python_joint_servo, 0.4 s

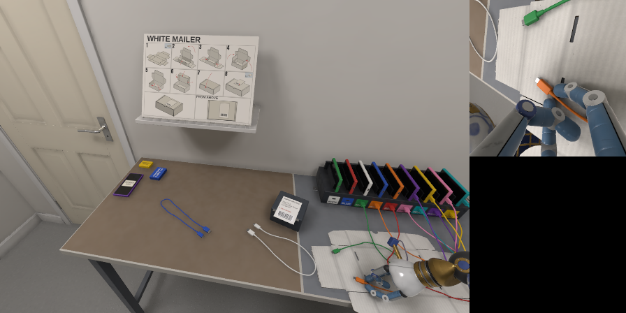R joints 103 94 92 112 118 -79 -67, 385 -190 23, 17 54 -83, -24 -79 -56, 25, tips 0 28 101, 12 11 147, -13 11 146. Torso joints 530. Base. Camera 25 166 719, 79 13 -60, 17 -99 0
arm.servo_j([1.800, 1.648, 1.600, 1.946, 2.053, -1.375, -1.173])
arm.gripper.move(0.025)
arm.move_thumb(0.000, 0.028, 0.101)
arm.move_index(0.012, 0.011, 0.147)
arm.move_middle(-0.013, 0.011, 0.146)
torso.move(0.530)
base.move(0.000, 0.000, 0.000)

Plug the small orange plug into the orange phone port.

arm.servo_j([1.797, 1.650, 1.590, 1.950, 2.044, -1.371, -1.167])
arm.gripper.move(0.017)
arm.move_thumb(0.000, 0.027, 0.099)
arm.move_index(0.013, 0.008, 0.146)
arm.move_middle(-0.003, 0.000, 0.141)
